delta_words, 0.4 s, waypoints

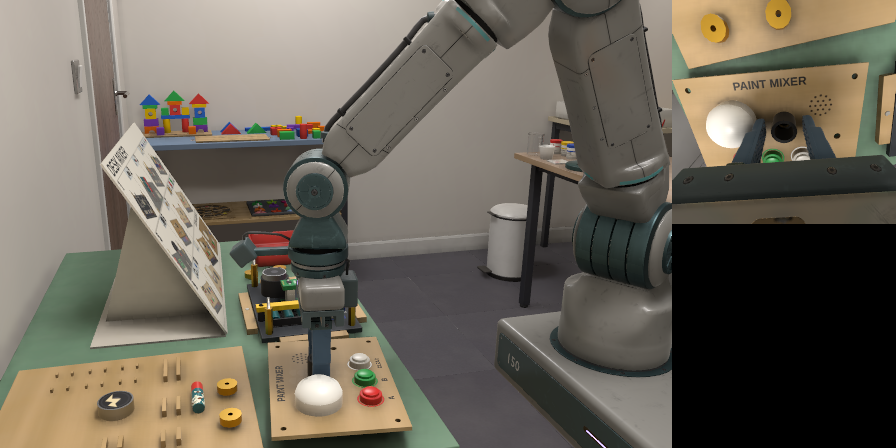R -20 380 679, 0 100 0, -12 0 99, 43. Base. Camera 423, 0 29 96, 100 0 0

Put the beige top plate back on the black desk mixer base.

R right 0 close 26 B500500500
